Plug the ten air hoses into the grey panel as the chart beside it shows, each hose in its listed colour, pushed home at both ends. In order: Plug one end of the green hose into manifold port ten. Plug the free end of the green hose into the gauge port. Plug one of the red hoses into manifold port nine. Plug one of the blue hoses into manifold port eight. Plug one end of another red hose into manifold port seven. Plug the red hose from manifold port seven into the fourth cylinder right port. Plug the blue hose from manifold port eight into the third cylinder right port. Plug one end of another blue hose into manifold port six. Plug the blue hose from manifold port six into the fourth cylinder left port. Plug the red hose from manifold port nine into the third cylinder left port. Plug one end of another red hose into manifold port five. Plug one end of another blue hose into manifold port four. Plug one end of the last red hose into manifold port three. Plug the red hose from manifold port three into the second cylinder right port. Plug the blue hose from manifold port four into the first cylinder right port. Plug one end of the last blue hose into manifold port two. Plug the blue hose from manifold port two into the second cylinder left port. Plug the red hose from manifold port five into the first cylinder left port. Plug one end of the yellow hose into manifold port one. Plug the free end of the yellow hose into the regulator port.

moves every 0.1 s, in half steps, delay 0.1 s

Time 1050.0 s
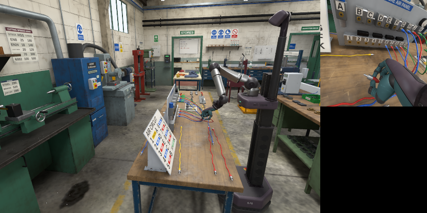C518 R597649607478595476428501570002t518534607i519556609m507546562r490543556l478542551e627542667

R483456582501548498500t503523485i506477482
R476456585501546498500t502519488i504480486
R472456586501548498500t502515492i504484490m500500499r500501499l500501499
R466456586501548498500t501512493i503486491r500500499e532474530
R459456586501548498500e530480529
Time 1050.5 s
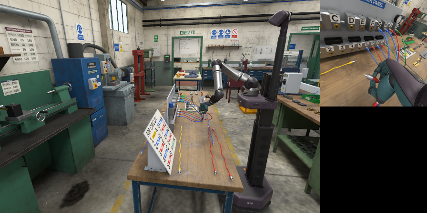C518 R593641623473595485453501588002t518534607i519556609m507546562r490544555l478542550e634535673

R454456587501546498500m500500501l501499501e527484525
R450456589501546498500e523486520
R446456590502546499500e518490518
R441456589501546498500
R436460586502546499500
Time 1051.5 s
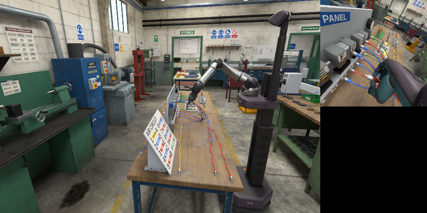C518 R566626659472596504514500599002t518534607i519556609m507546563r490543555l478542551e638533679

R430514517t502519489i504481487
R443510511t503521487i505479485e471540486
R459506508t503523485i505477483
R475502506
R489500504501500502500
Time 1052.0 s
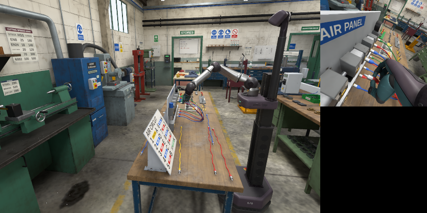C518 R553628662472596504516500599002t518534607i519555609m507546563r490543556l478542551e632541676

hold
hold
hold
R499498502
R493498504500498500500
R489498505
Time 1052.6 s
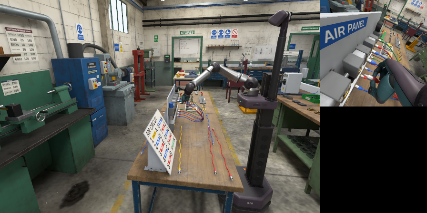C518 R551628662472596505516500599002t518534607i519555609m507546563r490543556l478542551e631542676

R487498506
R487498504500498500500
R489496504
R489496504
R490494503
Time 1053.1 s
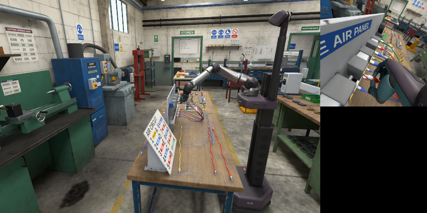C518 R548628663472596504515500599002t518534607i519555609m507546563r490543556l478542551e630543675

R492494502
R494494500t504524484i506476482
R494494500t504525483i506475480
hold
hold
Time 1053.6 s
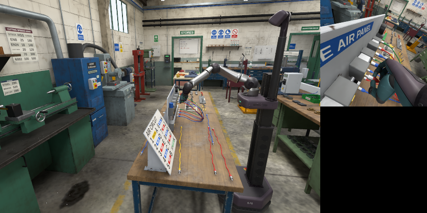C518 R547627663472596504515500599002t517534607i518555609m507546563r490543556l478542551e630544674

hold
R496498499500504500500t505526482
R493498498500508500500t505526481i507474479
R487496498501508502500i507474478
R483496499501506502500
R479494500
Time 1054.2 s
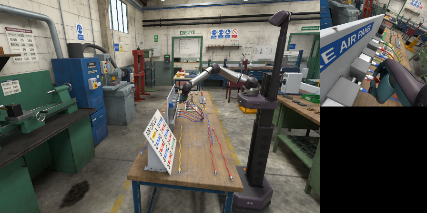C518 R546628663472596505517500599001t517534607i518556609m507546563r490543556l478542551e629545673

R475494501
R473494500
R473494500
R479496500
hold
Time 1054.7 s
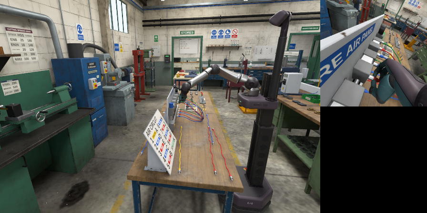C518 R544627663472596506519500598001t516535606i518557609m507546563r490543556l478542551e627546671

hold
hold
R487496500
R496496499
R504498499
R510498499
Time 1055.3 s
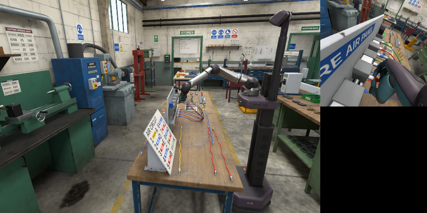C518 R544627663472596506519500598001t516535606i518557609m507546563r490543556l478542551e627546671

R510498499
hold
hold
hold
R504496499t501514492i503484491
R500496500t499500500i500499500
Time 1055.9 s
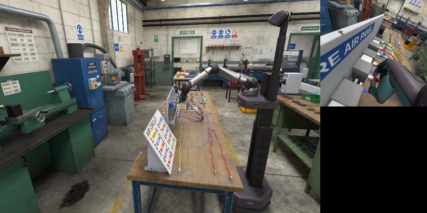C518 R545628663472596506519500598001t518535607i518556609m507546563r490543556l478542551e628545672

Rt500498500i500502500
Rt500496499i499504499
R502494501t500491499i499511498m500499503r500499502l500499501
R508486500t500489501i499512498m500498507r500500504l501497503
R518474499t499496500i499507499m500498507r500499504l500498505
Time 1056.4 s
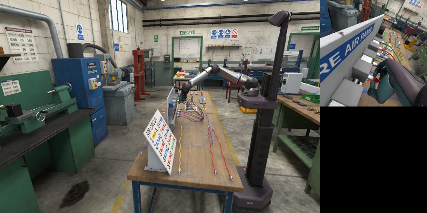C518 R545627663472596506519500598009t518530606i518562609m507545563r490543556l478541551e628545672

R532466496t500501500i500501500m500499507r500497504
R553458494i500498500m500500505r500497504l500500502
R572456490r500499504l501500502
R592458487r500501503
R604466483r500500502l500500502e551446528
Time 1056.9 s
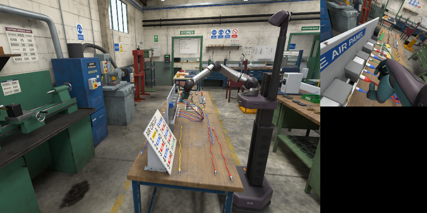C518 R552621662471596506519500598015t517526607i517568608m507543573r490540563l478539556e633538675

R604474483r500500502l500500502
R596482485
R574488490m500500501l500500502
R552494492
R528496496
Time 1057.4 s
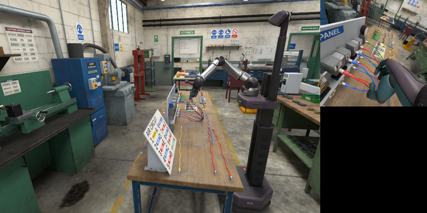C518 R571615659471596506519500598014t517526607i517568608m507544574r490540566l479539559e643527680

hold
hold
hold
B500501500
B498508500
B495522500
